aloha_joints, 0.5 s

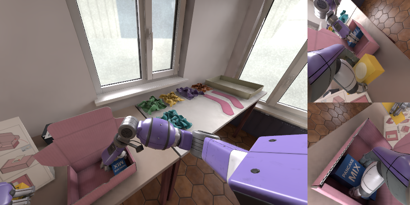R joints 68 33 -52 103 62 -73 -43, 482 -58 830, 21 -14 -97, 1 99 -14, 55, tips 15 11 125, 24 82 125, 6 82 125, -10 43 56. L joints 64 69 -37 123 83 -65 -51, 452 224 939, 36 15 -92, -8 99 13, 44, tips 16 -17 124, 24 -77 126, 6 -76 125, -10 -43 56. Torso joints 421. Base. Head -34 32. Camera 164 -50 1325, 70 -48 -52, -56 -83 0
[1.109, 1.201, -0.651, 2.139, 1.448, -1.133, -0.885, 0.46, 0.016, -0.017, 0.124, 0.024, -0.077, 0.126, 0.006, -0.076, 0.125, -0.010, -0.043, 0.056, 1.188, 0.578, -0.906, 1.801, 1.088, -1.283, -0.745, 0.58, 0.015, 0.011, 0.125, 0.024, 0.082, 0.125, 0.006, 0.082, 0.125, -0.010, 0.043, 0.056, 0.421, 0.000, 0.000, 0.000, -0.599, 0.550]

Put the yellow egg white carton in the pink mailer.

[1.110, 1.201, -0.650, 2.139, 1.449, -1.133, -0.885, 0.31, 0.017, -0.027, 0.123, 0.023, -0.071, 0.125, 0.006, -0.072, 0.124, -0.010, -0.043, 0.056, 1.200, 0.581, -0.901, 1.814, 1.097, -1.301, -0.733, 0.63, 0.015, 0.009, 0.125, 0.024, 0.085, 0.125, 0.006, 0.085, 0.125, -0.010, 0.040, 0.063, 0.421, 0.000, 0.000, 0.000, -0.598, 0.550]
